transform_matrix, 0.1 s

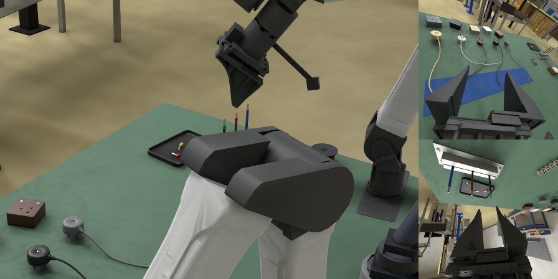R 350 -261 150, 55 14 -82, -33 94 -6, 32. L 315 379 112, 74 -59 -32, -56 -80 19, 75. Camera -34 875 679, 32 -83 -46, -93 -38 4
right matrix: -0.769 -0.331 0.548 0.350 -0.305 0.942 0.140 -0.261 -0.562 -0.060 -0.825 0.150; gripper: 0.032
left matrix: 0.373 -0.564 0.736 0.315 -0.040 -0.803 -0.595 0.379 0.927 0.193 -0.322 0.112; gripper: 0.075

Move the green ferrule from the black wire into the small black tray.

right matrix: -0.838 -0.333 0.432 0.359 -0.309 0.942 0.128 -0.257 -0.450 -0.026 -0.893 0.144
